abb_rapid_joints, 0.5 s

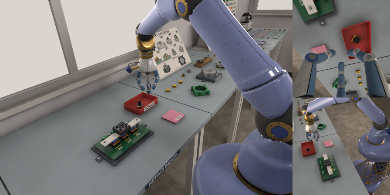R joints -1 39 -24 81 16 64 21, 579 -132 129, 0 0 -100, 69 -72 0, 35, tips 0 -26 147, 22 12 146, -22 13 146. Torso joints 490. Base. Camera 52 446 515, 60 -64 -49, -75 -66 -7
MoveAbsJ [-0.9,38.8,-23.6,80.6,16.3,63.9,20.7], vmax, fine, tool0;
g_MoveTo 35.4;
Set_thumb [0.0,-25.5,146.5];
Set_index [22.4,12.5,146.3];
Set_middle [-22.3,13.1,146.3];
Set_torso [489.5];
Set_base [0.0,0.0,0.0];

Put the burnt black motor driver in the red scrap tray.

Stop;
